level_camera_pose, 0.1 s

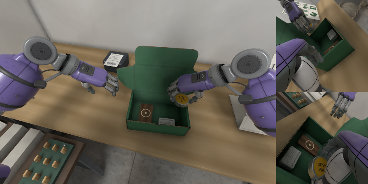R 164 376 286, 1 99 16, -98 -2 20, 48, tips 15 15 124, 21 78 125, 3 79 126, -12 73 121. L -132 367 314, 7 97 23, -99 5 10, 68, tips 15 -5 124, 21 -88 125, 4 -88 125, -13 -89 121. Base. Camera 505, 0 76 65, 100 0 0
R541594321501599516402498520048t500500500i500500500m500500500r500500500 L467592329507597523401505510068t500500500i500500500m500500500r500500500 B500500500

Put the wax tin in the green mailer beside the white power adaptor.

R532595326500598517401498514033t501518497i499488498m500493499r500501500 L467592329508597523401505510068m500499500
